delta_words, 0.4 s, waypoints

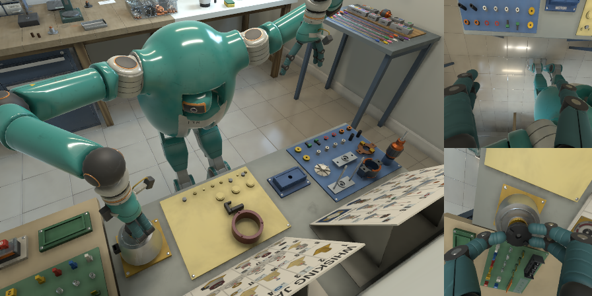R -211 599 300, -1 100 0, 77 1 -64, 32, tips 0 -26 129, 12 23 130, -12 23 130. L 273 435 803, 0 100 0, -89 0 -46, 126, tips 0 75 145, 12 -74 147, -12 -74 147. Base. Camera 709, 1 72 69, 100 -1 0

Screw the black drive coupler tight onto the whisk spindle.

R right 1 down 2 tipnear 1 cw 48 close 16t500507498i500495499m500493498 L right 0
